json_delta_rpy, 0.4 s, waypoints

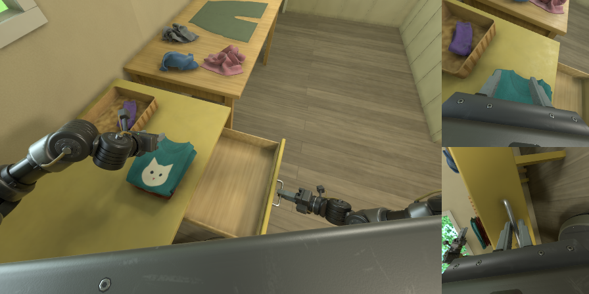R 356 -283 710, 54 73 -42, -24 -34 -91, 14. L 535 193 948, 72 -19 -67, -26 -96 0, 59. Base. Head -6 57. Camera 119 -6 1483, 54 -5 -84, -10 -100 0

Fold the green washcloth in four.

{"right": {"position": {"x": -6.8, "y": -11.5, "z": 4.3}, "rotation": {"roll": 0.2, "pitch": 1.0, "yaw": -1.0}, "grip": 0.26}, "left": {"position": {"x": 0.2, "y": -0.4, "z": 0.3}}, "head": {"pan": 0.1, "tilt": -0.1}}
